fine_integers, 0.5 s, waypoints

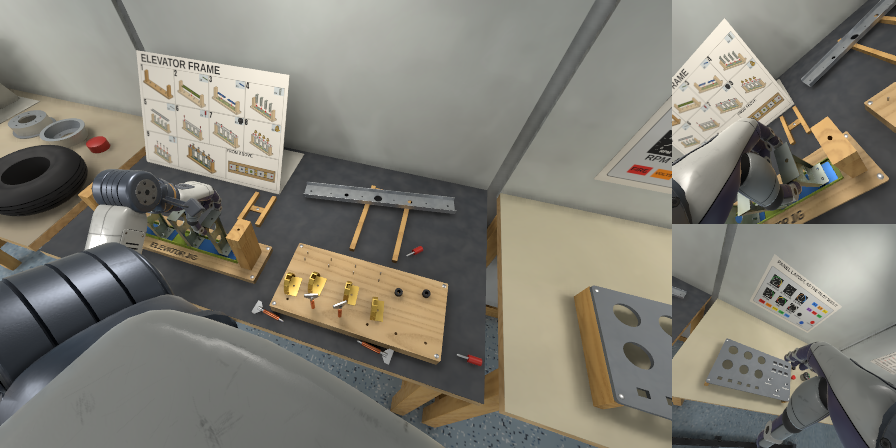R 392 -470 556, 0 0 -100, 100 0 0, 96, tips 15 -12 123, 21 106 124, 4 106 125, -13 107 122, -28 104 102. L 308 531 155, -1 1 -100, -96 -28 1, 28, tips 15 -17 124, 15 -75 125, 6 -45 63, -10 -43 56, -22 -41 51. Base. Camera 113 42 699, 51 34 -79, 56 -83 0
39178,-46967,55639,-22223,-22201,5,9600,1496,-1203,12307,2111,10565,12424,395,10632,12533,-1254,10668,12163,-2813,10436,10223,30770,53085,15533,25080,-18883,-192,2789,1498,-1698,12419,1535,-7478,12528,634,-4495,6286,-1001,-4329,5577,-2177,-4143,5064,0,0,0

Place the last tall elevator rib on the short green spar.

39158,-46953,55646,-22222,-22206,8,9600,1492,-1201,12307,2112,10562,12425,393,10631,12533,-1256,10666,12164,-2814,10434,10224,30774,53089,14208,25014,-18838,-239,1240,1627,-3561,12101,1720,-5698,12133,634,-4445,6352,-1013,-4354,5557,-2138,-4144,5063,-1,11,2
